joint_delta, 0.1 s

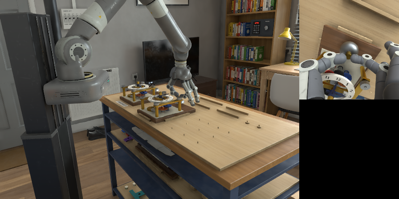R joints -34 39 -5 105 3 41 49, 509 293 82, -4 8 -100, 76 -65 -8, 8, tips 0 -18 157, 30 95 176, 0 13 158, -30 101 174. Torso joints 835. Base. Camera 357 -942 461, -1 95 -30, 100 -1 -5

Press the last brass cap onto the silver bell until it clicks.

R500516501493502494502492t500509498i500501500m500489497r500500500 T499 B500500500
